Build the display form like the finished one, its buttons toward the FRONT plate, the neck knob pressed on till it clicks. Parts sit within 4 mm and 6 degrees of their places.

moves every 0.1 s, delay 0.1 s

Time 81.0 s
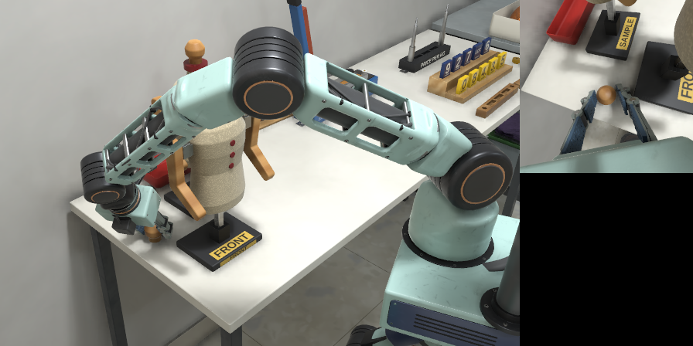C533 R448693488513582555597500477039e504580428

R500500500500500500490
R500500500500500500490
R500500500500500500490
hold
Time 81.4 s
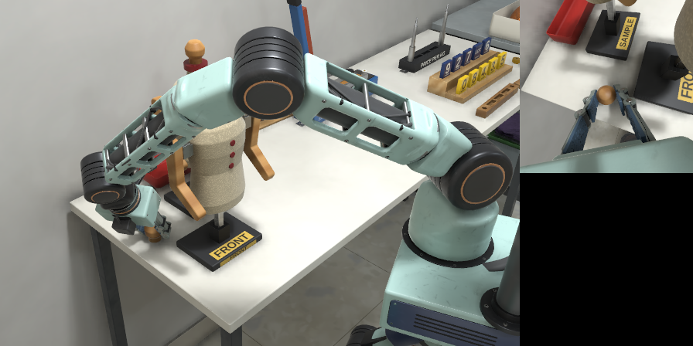C533 R448693488513582555597500477036e504580428

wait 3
R500486500
R499472500e510483505
R498458501
R496451502
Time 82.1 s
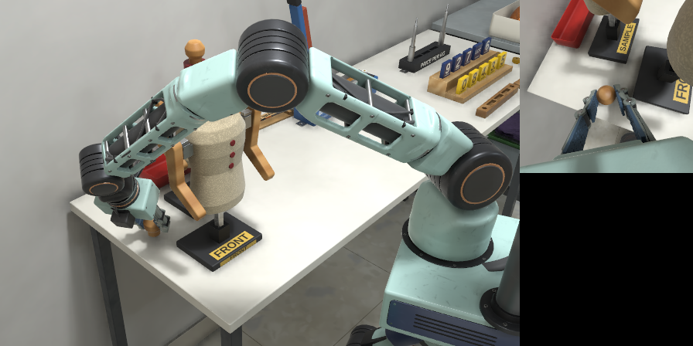C533 R448687488513582555597500477036e506577429

R496447501
R497448501
R498448500
R499447499
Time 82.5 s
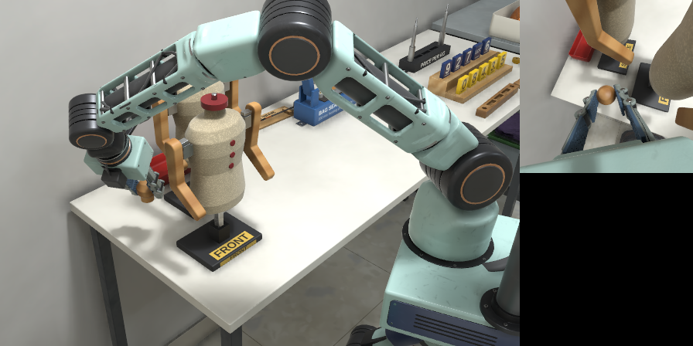C533 R447662489513582555597500478036e515565432

R502448497
R504449496
R508449494
R512449493
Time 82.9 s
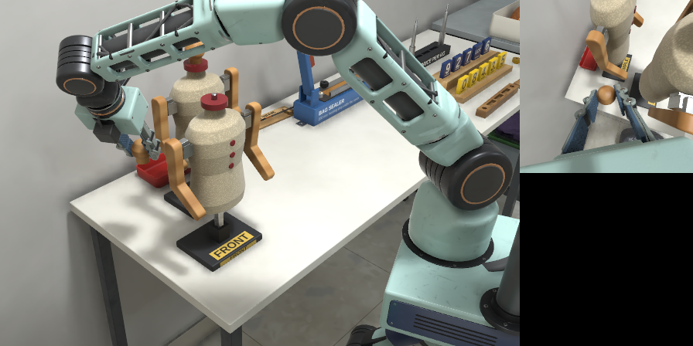C533 R448642488513582555597500478036e521559432

R518452493
R523454494
R529456496
R534460498
